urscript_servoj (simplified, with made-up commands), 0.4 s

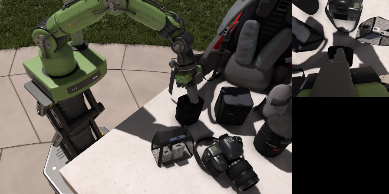R joints -29 50 7 75 23 30 19, 550 243 145, 44 -2 -90, -5 -100 0, 0. Torso joints 333. Camera 804 -329 768, -45 52 -72, 73 68 4
servoj([-0.5069, 0.8791, 0.1250, 1.3171, 0.4074, 0.5232, 0.3357])
rq_move(255)
set_torso([0.333])

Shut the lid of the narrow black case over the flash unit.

servoj([-0.5089, 0.8541, 0.1237, 1.3214, 0.4140, 0.5441, 0.3365])
rq_move(146)
